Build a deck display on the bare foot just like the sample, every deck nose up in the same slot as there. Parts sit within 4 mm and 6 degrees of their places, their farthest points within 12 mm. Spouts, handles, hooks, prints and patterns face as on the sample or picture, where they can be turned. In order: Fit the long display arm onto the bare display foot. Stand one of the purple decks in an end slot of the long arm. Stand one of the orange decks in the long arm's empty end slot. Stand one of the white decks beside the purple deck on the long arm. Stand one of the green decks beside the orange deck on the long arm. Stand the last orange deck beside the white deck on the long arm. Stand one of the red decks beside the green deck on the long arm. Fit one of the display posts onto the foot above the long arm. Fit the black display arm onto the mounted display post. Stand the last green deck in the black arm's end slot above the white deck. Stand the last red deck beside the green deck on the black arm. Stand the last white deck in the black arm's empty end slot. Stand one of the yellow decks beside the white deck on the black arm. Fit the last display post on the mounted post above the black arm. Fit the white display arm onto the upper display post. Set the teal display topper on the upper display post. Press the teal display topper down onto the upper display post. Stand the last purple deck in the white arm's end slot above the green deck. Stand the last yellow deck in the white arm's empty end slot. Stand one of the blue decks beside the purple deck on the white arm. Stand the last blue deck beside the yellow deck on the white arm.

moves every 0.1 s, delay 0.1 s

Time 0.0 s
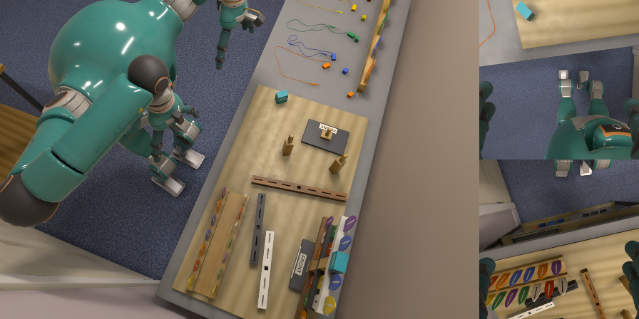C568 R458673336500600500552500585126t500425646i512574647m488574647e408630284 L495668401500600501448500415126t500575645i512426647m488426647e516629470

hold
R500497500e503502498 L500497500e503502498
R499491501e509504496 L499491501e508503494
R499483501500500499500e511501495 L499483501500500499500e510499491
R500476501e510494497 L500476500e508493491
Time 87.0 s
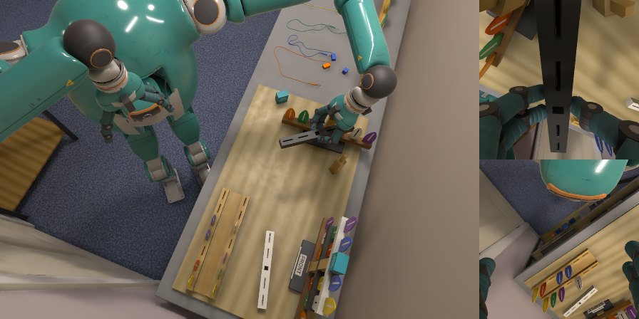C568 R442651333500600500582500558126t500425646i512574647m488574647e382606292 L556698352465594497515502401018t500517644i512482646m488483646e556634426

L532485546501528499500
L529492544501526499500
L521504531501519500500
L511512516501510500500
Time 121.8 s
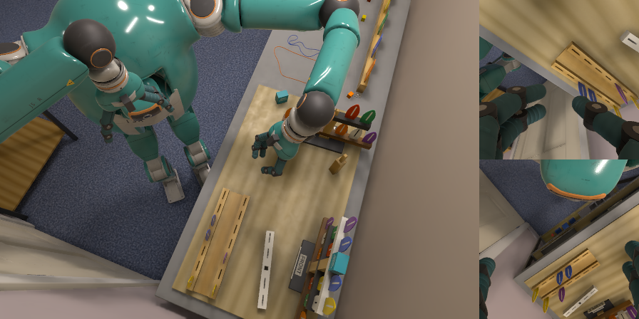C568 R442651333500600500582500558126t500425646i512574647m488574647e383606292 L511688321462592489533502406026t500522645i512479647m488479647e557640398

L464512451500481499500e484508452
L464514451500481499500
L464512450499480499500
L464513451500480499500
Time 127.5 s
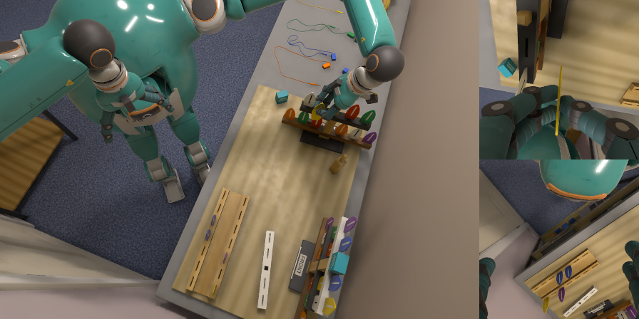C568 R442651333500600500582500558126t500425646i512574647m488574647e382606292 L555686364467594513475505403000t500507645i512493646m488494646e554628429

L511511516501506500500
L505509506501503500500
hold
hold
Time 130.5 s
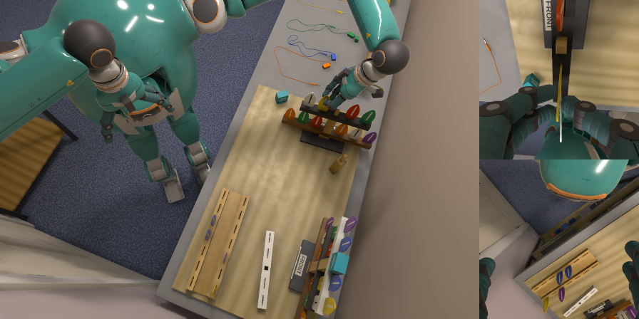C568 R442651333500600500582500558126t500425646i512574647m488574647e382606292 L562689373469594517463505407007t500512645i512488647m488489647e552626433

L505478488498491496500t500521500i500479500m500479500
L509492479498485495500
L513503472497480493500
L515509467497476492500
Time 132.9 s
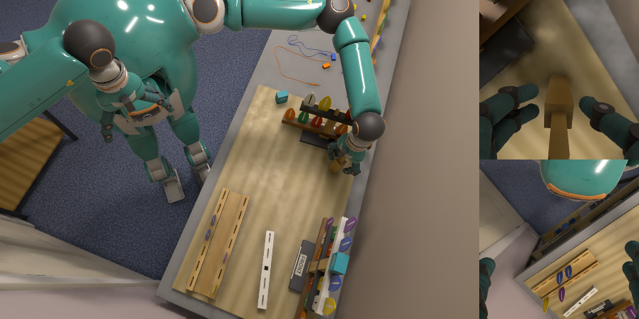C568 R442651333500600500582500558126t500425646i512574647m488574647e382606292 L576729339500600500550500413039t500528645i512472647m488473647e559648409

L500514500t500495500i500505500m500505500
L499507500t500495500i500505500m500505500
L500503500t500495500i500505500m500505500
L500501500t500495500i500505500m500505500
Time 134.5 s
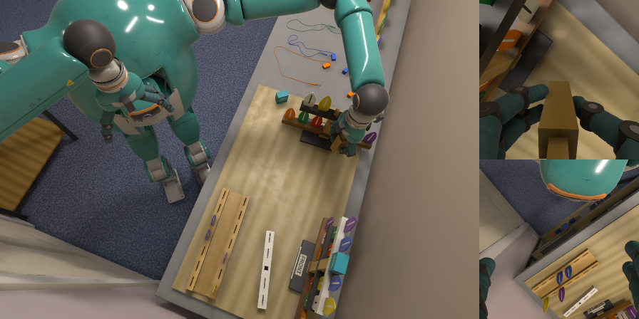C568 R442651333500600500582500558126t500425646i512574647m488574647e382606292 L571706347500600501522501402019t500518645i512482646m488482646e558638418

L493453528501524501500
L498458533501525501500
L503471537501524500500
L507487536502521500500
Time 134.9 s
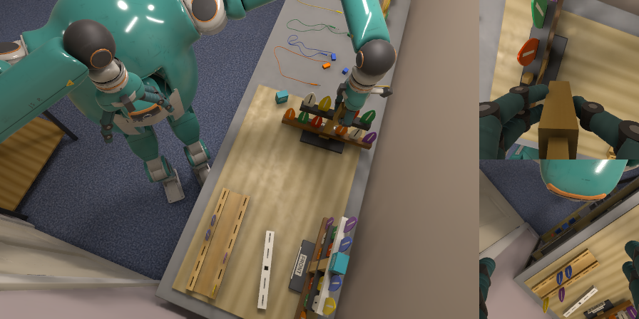C568 R442651333500600500582500558126t500425646i512574647m488574647e382606292 L568686360501600502485503401019t500518645i512482646m488482646e553626430

L507504526502514500500
L504515514501507500500
L502512505
L501504501
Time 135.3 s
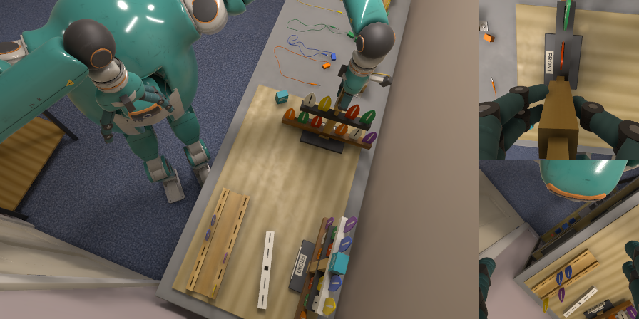C568 R442651333500600500582500558126t500425646i512574647m488574647e382606292 L570688370502600504467505406019t500518645i512482646m488482646e548620439

hold
L500500500
L500501500
L501504499498501501500
L502507498497502502500
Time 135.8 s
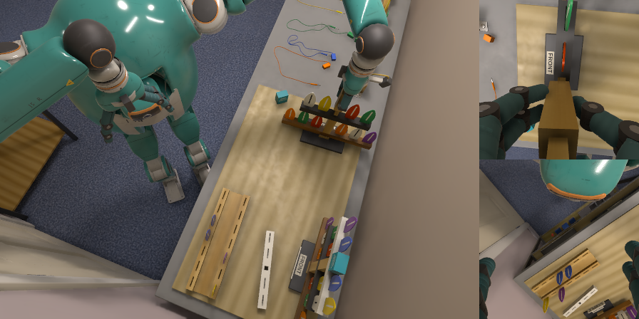C568 R442651333500600500582500558126t500425646i512574647m488574647e382606292 L571689370502600504468504406019t500518645i512482646m488482646e548620439

L501509499
L500511500
L500513500
L500517501
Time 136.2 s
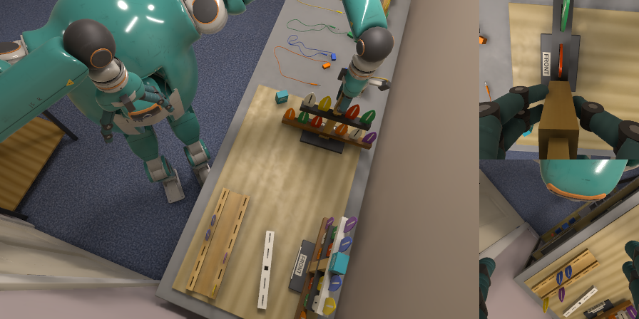C568 R442651333500600500582500558126t500425646i512574647m488574647e382606292 L571692370500600501466501406019t500518645i512482646m488482646e548620439

L500520501500500501500
L500521502
L500518502501500501500
L500515502
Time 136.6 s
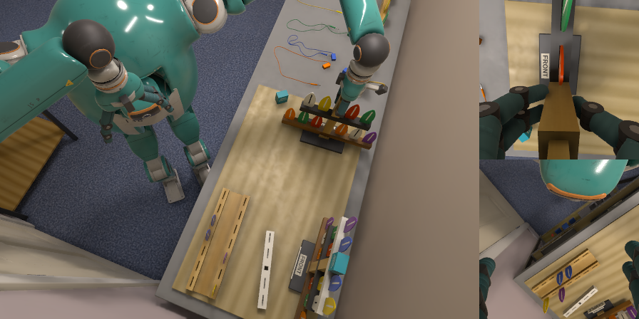C568 R442651333500600500582500558126t500425646i512574647m488574647e382606292 L571697370500600501466500406019t500518645i512482646m488482646e549621439

hold
hold
L499514502t500491497i500508498m500508498
L499513503t500497499i500503499m500503499
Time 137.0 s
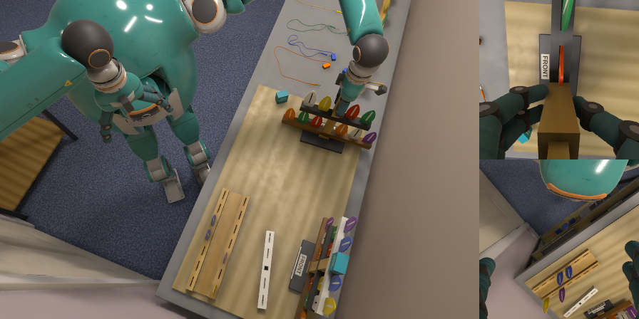C568 R442651333500600501582500558126t500425646i512574647m488574647e382606292 L571697370500600501466501406019t500518645i512482646m488482646e549621439

L499510502t500501500i500499500m500499500
L499506501501500501500t500502500i500498500m500498500
L499502500500500501500t500503500i500497500m500497500
L500497500499500500500t500504500i500496500m500496500
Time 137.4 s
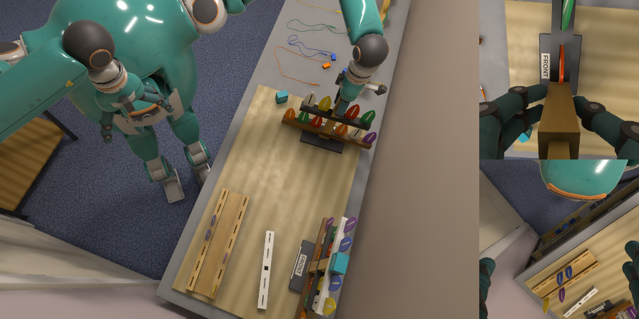C568 R442651333500600501582500558126t500425646i512574647m488574647e382606292 L571697370500600501466501406023t500520645i512480647m488481646e548621439

L500486500t500512500i500488500m500488500
L499473500t500511500m500488500
L499458500t500509500
L500449501m500496500
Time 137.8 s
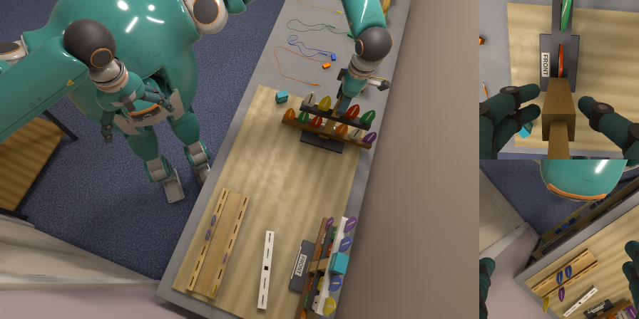C568 R442651333500600500582500558126t500425646i512574647m488574647e382606292 L571691370500600500466500406042t500530645i512471647m488471646e547619440

L500449500
L497456495501498501500
L491474481501492502500
L484492466501485503500
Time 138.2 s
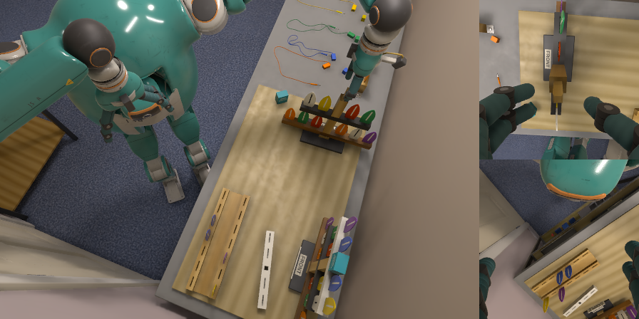C568 R442651333500600500582500558126t500425646i512574647m488574647e382606292 L570669369500600500467500406049t500534645i512467647m488468646e547618440

L478506455501480503500e518520459
L475515449501477502500
L473521448500476502500
L474526450500476502500
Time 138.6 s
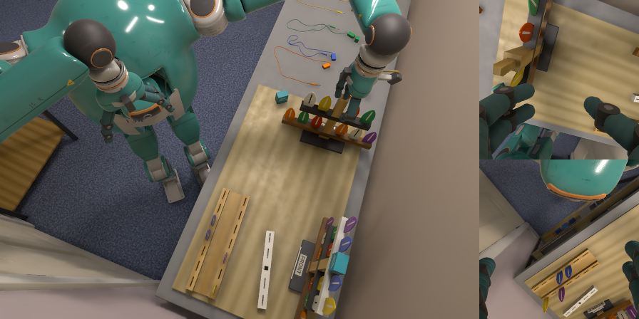C568 R442651333500600500582500558126t500425646i512574647m488574647e382606292 L562669350496600501495501400049t500534645i512467647m488468646e555626423

L475526451500476502500
L475527450499476502500
L475528450499476502500
L475528451499476502500
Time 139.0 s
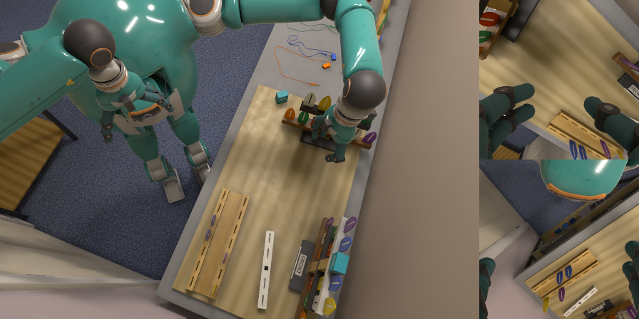C568 R442651333500600500582500558126t500425646i512574647m488574647e382606292 L550681328493600499531501405049t500534645i512467647m488468646e557635403

L475528452498476502500
L475529452498476501500
L475529452498476501500
L474529452498476502500
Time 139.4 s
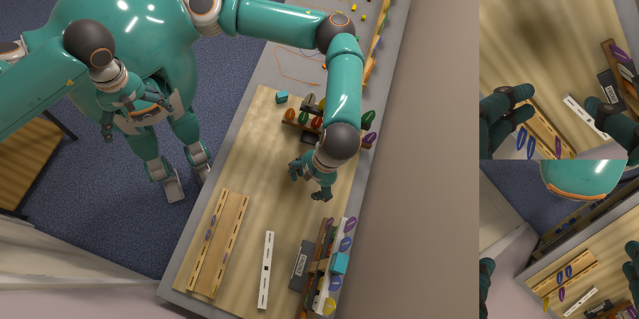C568 R442651333500600500582500558126t500425646i512574647m488574647e382606292 L539694306492600495563501422049t500534645i512467647m488468646e554644383

L475529452498477501500
L475529452498477501500
L475529452498477501500
L475531453498477501500
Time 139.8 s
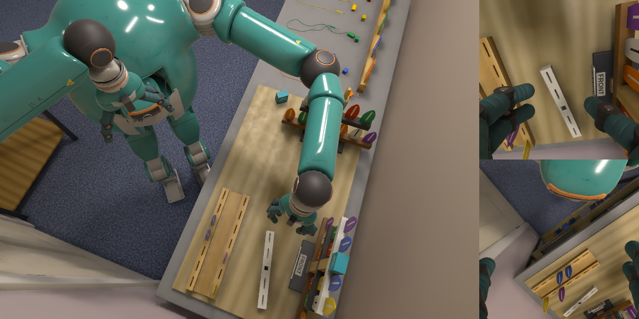C568 R442651333500600500582500558126t500425646i512574647m488574647e382606292 L528706284493599490586501449049t500534645i512467647m488468646e544651365

L476533454497477501500
L479534459497480500500
L487534473497487500500
L494532488498494500500
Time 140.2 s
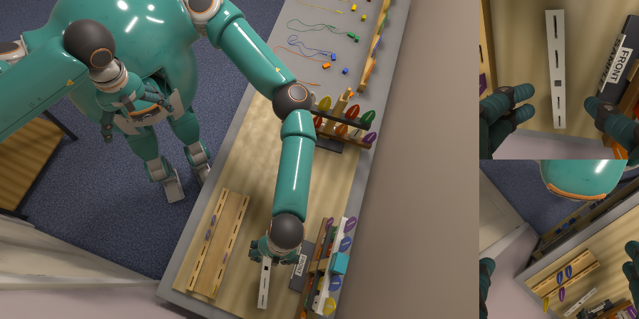C568 R442651333500600500582500558126t500425646i512574647m488574647e382606292 L518721265496599485598501480049t500534645i512467647m488468646e527658348

L500520497
L501506500499500500500
hold
hold
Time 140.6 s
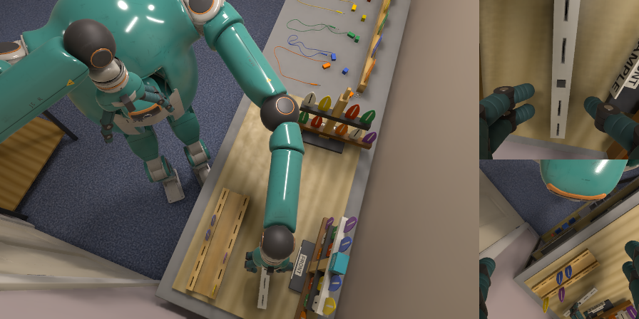C568 R442651333500600500582500558126t500425646i512574647m488574647e382606292 L517729261497599483599500485049t500534645i512467647m488468646e523663345

L500511500t500496500i500504500m500504500
L501520500i500505500
L501524500t500495500i500505500m500504500
L501520500t500495500i500505500m500504500
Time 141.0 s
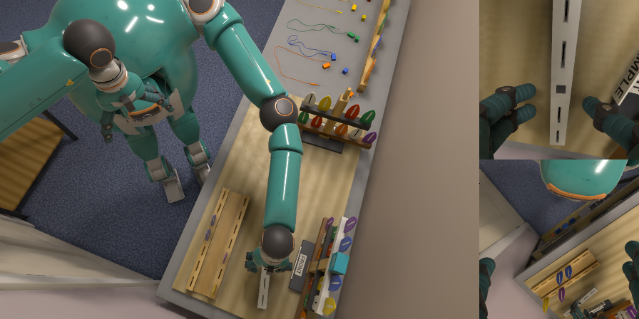C568 R442651333500600500582500558126t500425646i512574647m488574647e382606292 L517734261497599483599500485044t500532645i512470647m488470646e522665345

L500515500t500496500i500505500m500504500
L500509500t500496500i500505500m500504500
L500505500t500496500i500505500m500504500
L500502500t500496500i500505500m500504500
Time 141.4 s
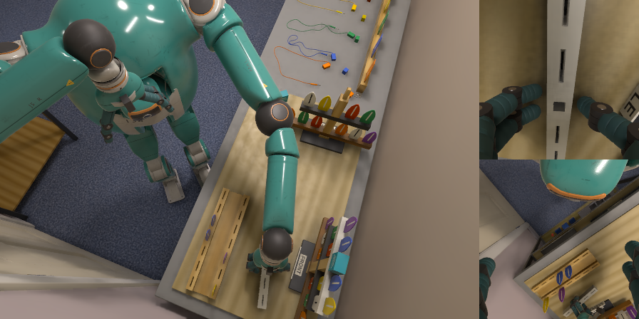C568 R442651333500600500582500558126t500425646i512574647m488574647e382606292 L517741261497598483599500485034t500526645i512476647m488474646e520668345

Lt500496500i500505500m500504500
Lt500496500i500505500m500504500
Lt500496500i500505500m500504500
Lt500496500i500506500m500504500
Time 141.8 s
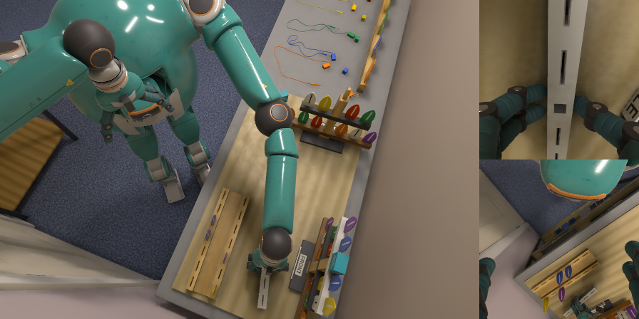C568 R442651333500600500582500558126t500425646i512574647m488574647e382606292 L517741261497598483599501485025t500522645i512480647m488479646e520668345

Lt500501500m500504500
L501498500t500495498i500505498m500503499
L503487503500501499500t500482493i500514494m500512496
L504474508499504500500t500471486i500521491m500519492
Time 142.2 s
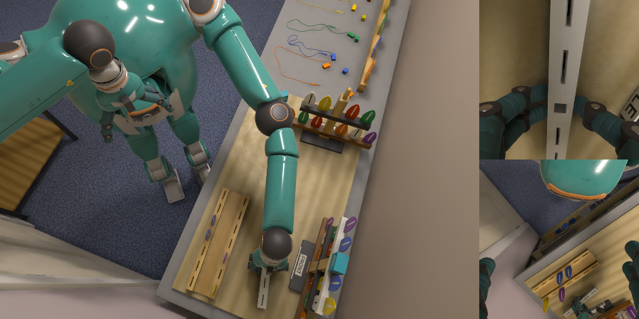C568 R442651333500600500582500558126t500425646i512574647m488574647e382606292 L517740262497599483599500485021t500520645i512483647m488482646e520668345

L511465523499511501500t500469483i500524489m500523490
L519463539500517501500i500525489
L523462547501520500500m500524489
L524463549501522500500t500471484
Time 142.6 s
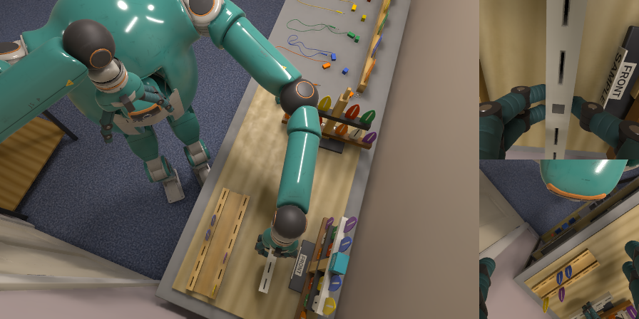C568 R442651333500600500582500558126t500425646i512574647m488574647e382606292 L523725274494598483594500467018t500517644i512483647m488482646e535662355

L524464550501523501500t500471485
L524465550501523501500
L524465550501523501500
L524465551501523501500
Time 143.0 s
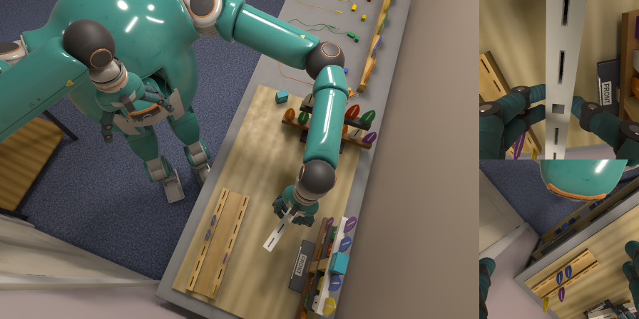C568 R442651333500600500582500558126t500425646i512574647m488574647e382606292 L533709296489598486578500437018t500517644i512483647m488482646e550653375

L524465550501523501500
L524465550501523500500
L524465550501523500500
L524466550501522501500
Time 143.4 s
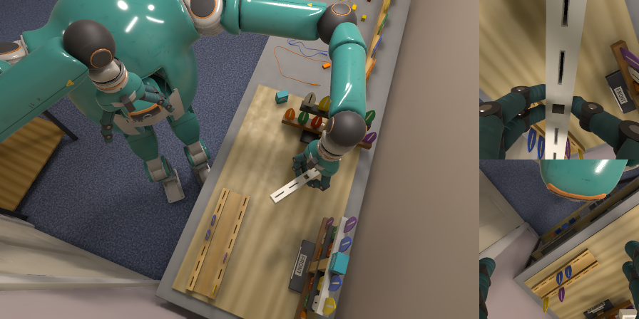C568 R442651333500600500582500558126t500425646i512574647m488574647e382606292 L543693318485598492552501415018t500517644i512483647m488482646e557644395

L524466550501522501500
L524466550501523500500
L524468551501523500500
L524470551501523500500
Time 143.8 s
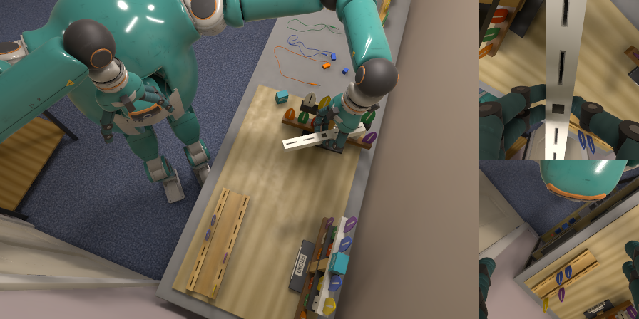C568 R442651333500600500582500558126t500425646i512574647m488574647e382606292 L554679341482598498520502402018t500517644i512483647m488482646e557634413

L525471552501523500500
L526474553501523500500
L526481552501523500500
L524489549501521500500
